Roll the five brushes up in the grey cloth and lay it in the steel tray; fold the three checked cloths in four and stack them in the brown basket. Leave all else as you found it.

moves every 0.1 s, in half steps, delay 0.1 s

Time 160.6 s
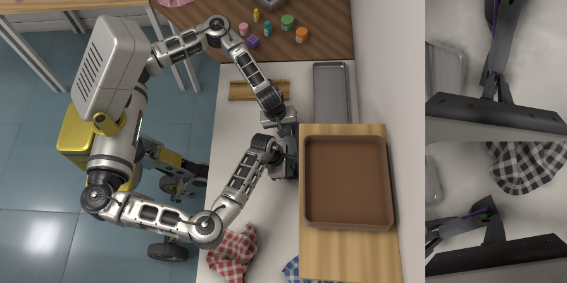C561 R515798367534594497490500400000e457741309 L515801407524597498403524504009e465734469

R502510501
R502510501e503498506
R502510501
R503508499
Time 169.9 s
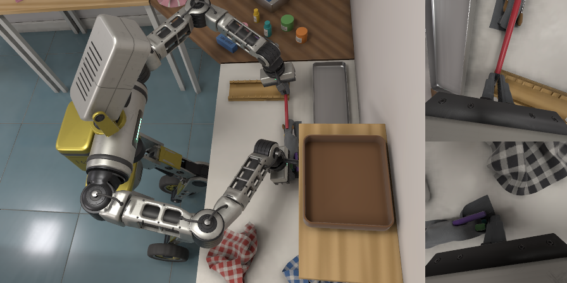C561 R516807368534594497490500400000e457745311 L517796446524597498403524504009e449733493

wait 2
L499500506498502499500
L494498515
L488498528496502500500
L486498540493502500500
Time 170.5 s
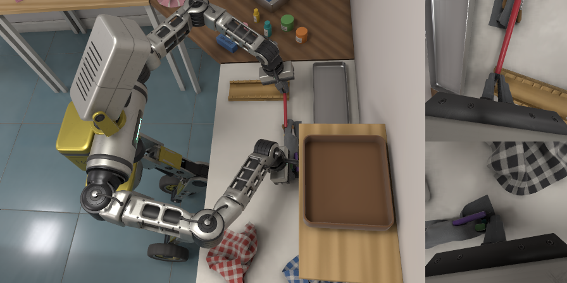C561 R516807368534594497490500400000e457745311 L516796448524597497403524505009e447733494

L480498553490504501500
L476496560489506503500
L473500566489504503500
L473508563490504501500
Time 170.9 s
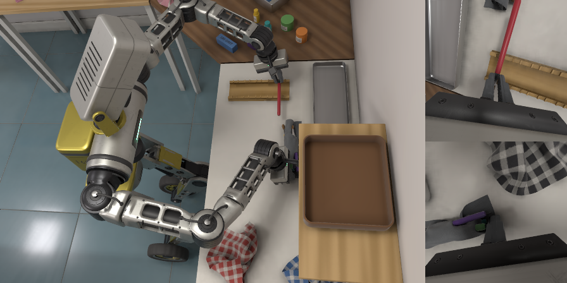C561 R516807368534594497490500400000e457745311 L511795460523597489403524506009e438734501

L478514554493504500500
L481520544496502500500
L486526531497500501500
L491526520
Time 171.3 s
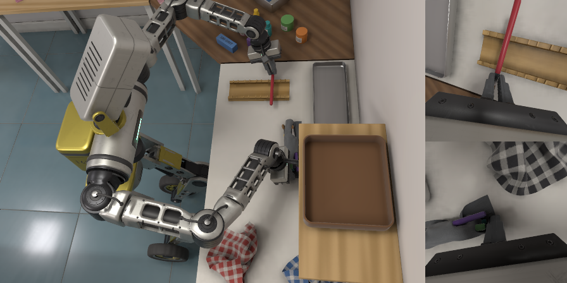C561 R516807368534594497490500400000e457745311 L506799472523596483403524507009e428736507

L495522509
L498516503
L500512500
L501508498
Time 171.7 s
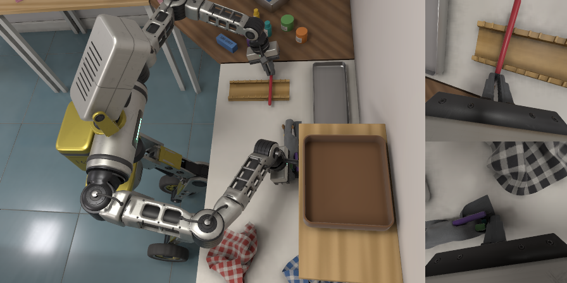C561 R516807368534594497490500400000e457745311 L506803473522596483403524507009e427736508

hold
hold
hold
L500500500500500500511
hold
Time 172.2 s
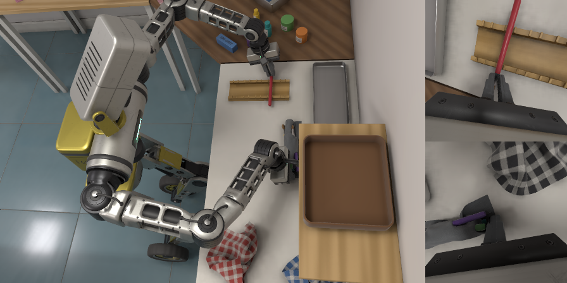C561 R516807368534594497490500400000e457745311 L506804473522596483403524507009e427736508

hold
hold
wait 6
L500492500
L499484497
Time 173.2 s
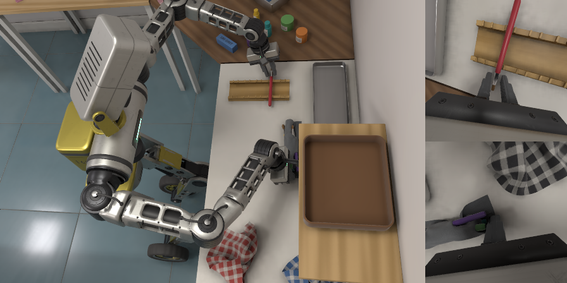C561 R516807368534594497490500400000e457745311 L505803473522596483403524507020e427736508

L501478487
L503476474502500501500
Re502500501 L508474458503498502500e525488489
L509476445504498505500
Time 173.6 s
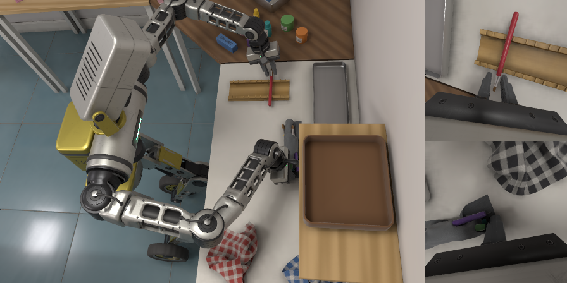C561 R516807368534594497490500400000e457744311 L506798467522596484403523506020e430735506

L513482431506496506500
L514488420507496504500
L515492414507496504500
L516494412507496504500
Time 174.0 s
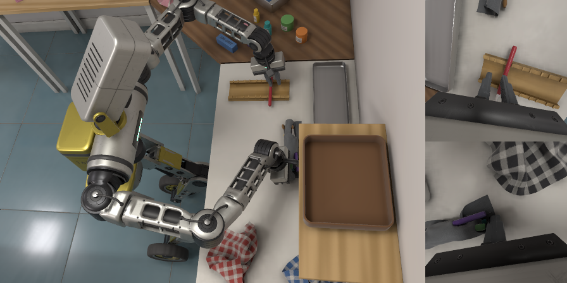C561 R516807368534594497490500400000e457744311 L509795453519597489402520505020e438734502

L518494413507496504500e563490444
L518494413507496504500e562488437
L516496412507496504500e557488434
L515498414504496505500e551490432
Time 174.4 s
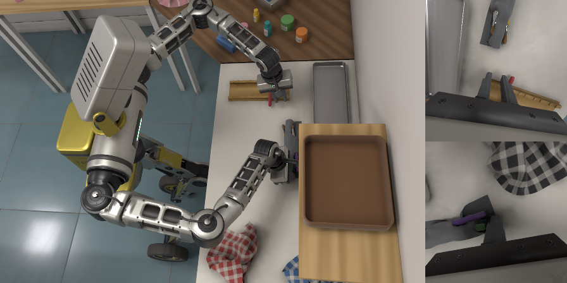C561 R516807368534594497490500400000e457744311 L513793431516599496401516502020e455731486

L517500415502498504500
L517502420503498502500
L513506431
L509508445
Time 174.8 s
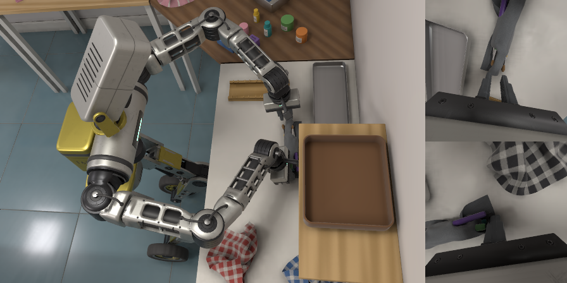C561 R516807368534594497490500400000e457744311 L516794416514599498401514501020e462731474

L506508462500500500500
L505504475
L504502489
hold
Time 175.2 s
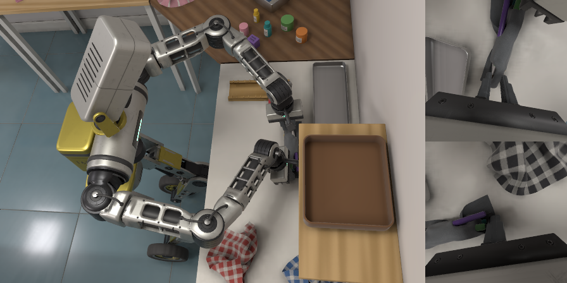C561 R516807368534594497490500400000e457744311 L517795408514599498401514501020e466732466

L500500500
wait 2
L503504499501500503500
L505508499501502505497
L506512497502502508500
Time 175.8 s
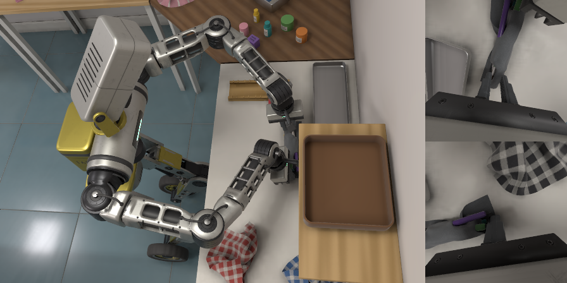C561 R516807368534594497490500400000e457744311 L517795408513599498401513501020e466732465

L506516497501502510500
L509518496502502513500
L509518496502504513500
L507516495501502510500
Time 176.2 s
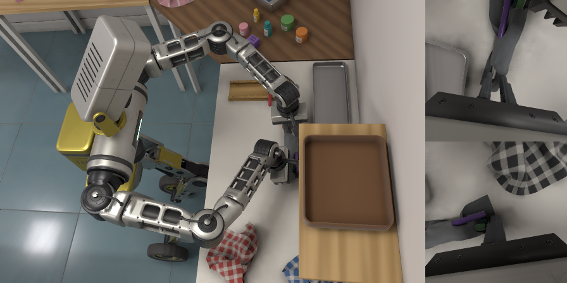C561 R516807368534594497490500400000e457744311 L519799407504600500400504503017e468735459

L504516498500502507500
L503514499
L502512501500500500500
L500512500
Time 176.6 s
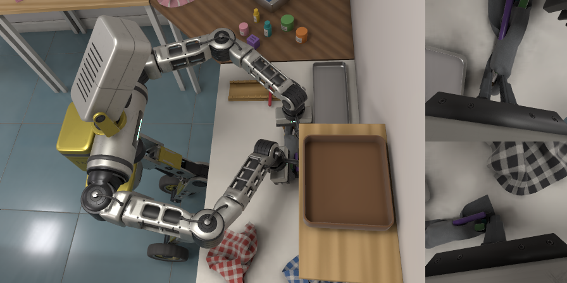C561 R516807368534594497490500400000e457744311 L520801407499600500400499505017e469737456

L500512500
L500510500
L500508500500500500497
L500506500
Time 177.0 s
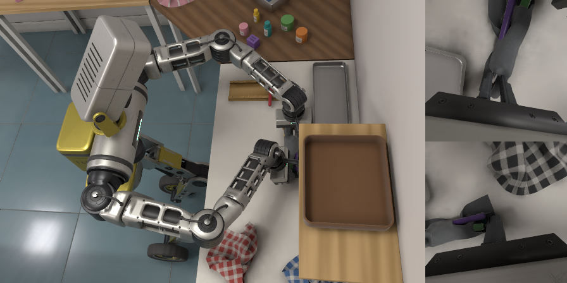C561 R516807368534594497490500400000e457744311 L520803407500600500400500504017e469738456

hold
hold
hold
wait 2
L500504500500500500503
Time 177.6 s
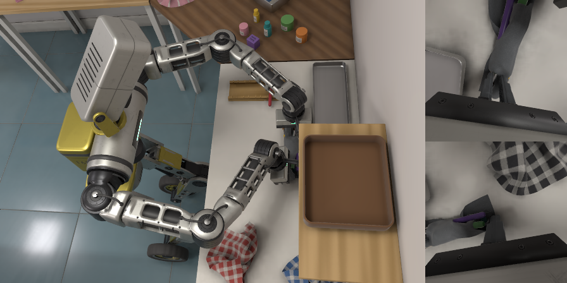C561 R516807368534594497490500400000e457744311 L520804407500600500400500504014e469738456

L500504500500500500497
L500504500500500500497
L500502500500500500497
L500502500500500500497
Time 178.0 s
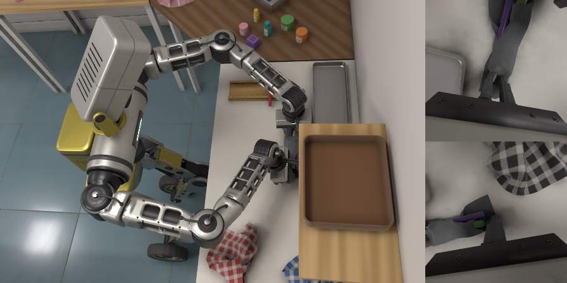C561 R516807368534594497490500400000e457744311 L520804407500600500400500504006e469738456

L500502500500500500497
L500502500500500500497
L500502500500500500497
L500502500500500500497
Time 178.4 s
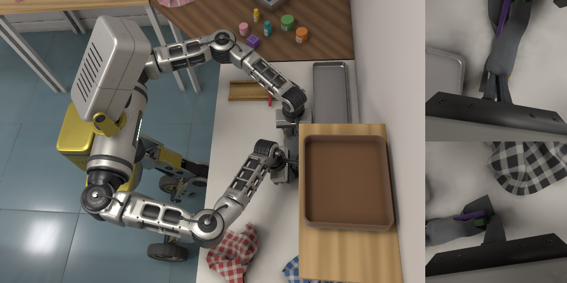C561 R516807368534594497490500400000e457744311 L520804407500600500400500504006e469738456

hold
hold
hold
hold
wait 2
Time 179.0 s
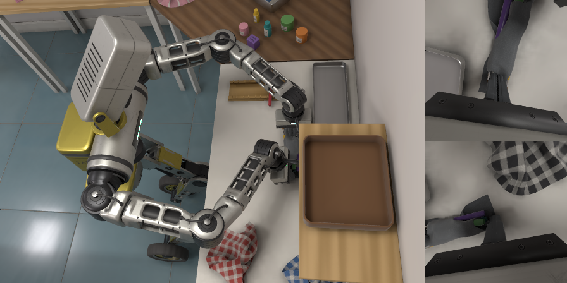C561 R516807368534594497490500400000e457744311 L520804407500600500400500504002e469738456

hold
hold
hold
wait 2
L501500503
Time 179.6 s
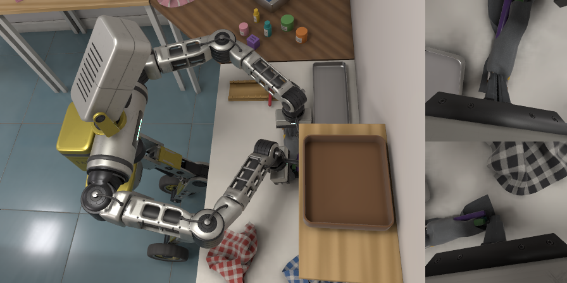C561 R516807368534594497490500400000e457744311 L520804407500600500400500504002e469738456

L501500505
L502500508
L501502510
L502502513
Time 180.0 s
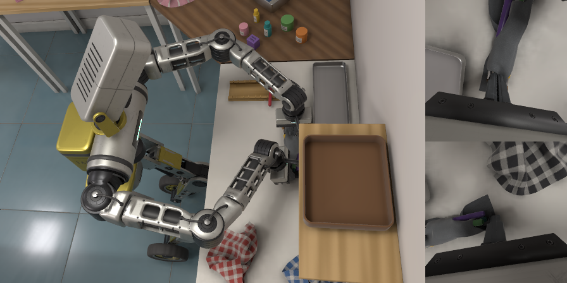C561 R516807368534594497490500400000e457744311 L520804408500600500400500505002e469738457

L501500514
L499500513
L500500512
L502500513e499492506
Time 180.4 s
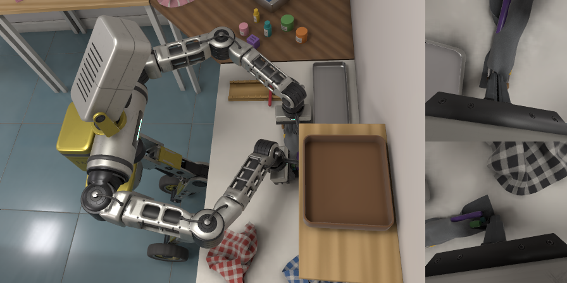C561 R516807368534594497490501400000e457744311 L520804411500600500400500504002e468738459

L502500513
L502500513503500499500
hold
L501502505
